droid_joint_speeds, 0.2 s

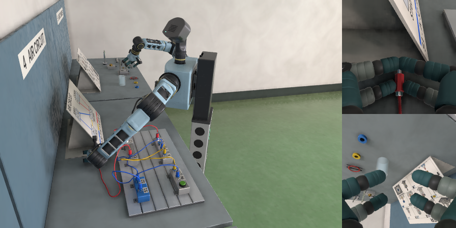R joints 112 70 -94 120 75 -95 -12, 488 -327 1043, 43 -25 -87, 52 86 0, 29, tips 19 -23 109, 19 23 109, -19 23 109, -19 -23 109. L joints 31 101 -79 83 3 64 141, 359 470 836, 47 -72 -50, -84 -55 -1, 0, tips 19 5 107, 19 -5 107, -19 -11 108, -19 12 108. Torso joints 642. Base. Camera -203 1387 1586, 18 -87 -45, -97 -23 4

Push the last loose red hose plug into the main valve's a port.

[0.00, 0.01, 0.00, 0.01, 0.00, 0.00, -0.01, 0.74, 0.000, 0.000, 0.000, 0.000, 0.000, 0.000, 0.000, 0.000, 0.000, 0.000, 0.000, 0.000, 0.01, 0.30, 0.37, 0.23, -0.51, 0.10, 0.42, 1.00, 0.000, 0.000, 0.000, 0.000, 0.000, 0.000, 0.000, 0.000, 0.000, 0.000, 0.000, 0.000, 0.001, 0.000, 0.000, 0.00]
